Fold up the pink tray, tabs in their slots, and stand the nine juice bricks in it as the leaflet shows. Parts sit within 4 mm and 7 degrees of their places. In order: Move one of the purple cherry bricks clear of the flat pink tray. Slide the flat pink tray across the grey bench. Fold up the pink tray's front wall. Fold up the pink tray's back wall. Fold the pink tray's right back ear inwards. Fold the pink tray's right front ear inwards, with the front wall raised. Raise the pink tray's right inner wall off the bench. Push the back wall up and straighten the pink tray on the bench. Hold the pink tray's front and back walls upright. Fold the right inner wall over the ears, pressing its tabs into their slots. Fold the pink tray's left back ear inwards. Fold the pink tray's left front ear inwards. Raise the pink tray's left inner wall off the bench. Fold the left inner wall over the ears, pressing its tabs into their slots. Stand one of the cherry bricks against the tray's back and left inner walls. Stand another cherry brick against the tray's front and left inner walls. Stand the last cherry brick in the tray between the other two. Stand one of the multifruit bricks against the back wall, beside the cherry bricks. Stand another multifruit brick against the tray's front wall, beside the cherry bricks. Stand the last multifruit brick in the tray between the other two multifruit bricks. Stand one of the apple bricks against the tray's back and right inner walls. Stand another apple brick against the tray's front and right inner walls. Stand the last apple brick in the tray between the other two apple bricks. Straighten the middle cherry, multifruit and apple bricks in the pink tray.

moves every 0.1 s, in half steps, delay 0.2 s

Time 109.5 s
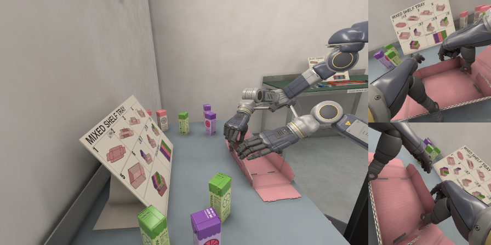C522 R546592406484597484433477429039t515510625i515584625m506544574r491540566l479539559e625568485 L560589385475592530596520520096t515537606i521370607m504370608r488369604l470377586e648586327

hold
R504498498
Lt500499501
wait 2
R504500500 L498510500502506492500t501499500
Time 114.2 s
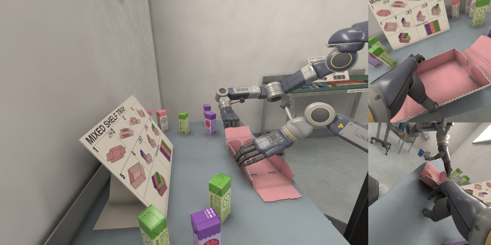C522 R555598443503596472509472404012t515527623i516564624m507543573r490540566l479539559e622559493 L561593386494594534599503510096t515536606i521371607m504370608r487369605l469376584e643583324

R505496462
R505490464498500500500
R505486466494500500500 Li500500501
R505486466490500500500e496502496
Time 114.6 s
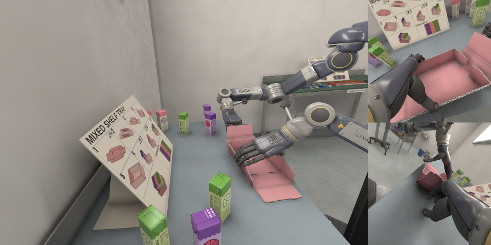C522 R556597435503596472509472404017t515524624i515569625m507544574r490540566l478539560e622561490 L561593385494594534599503510096t515536606i521370606m504370608r487369604l469376584e643583324

R505484466488500500500
R504480472490500500500 Lr501500501
R502474476494500500500i500502500
R502464482
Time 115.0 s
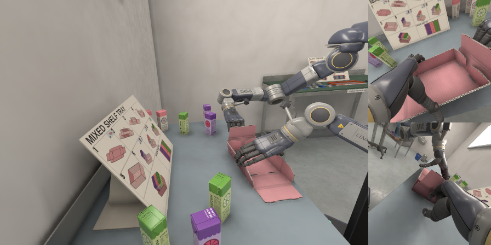C522 R556595429503594466509466406017t515524624i515569625m507544574r490540566l478539560e622562489 L561593385494594534599503510096t515536606i521370607m504370608r487369604l469376584e643583324

R502456486502500500500i500503500
R504456480504500500500 Lt495497501
R504464470508500500500 Lr500501500
R505482460510500500500i499503501 Lt496497502
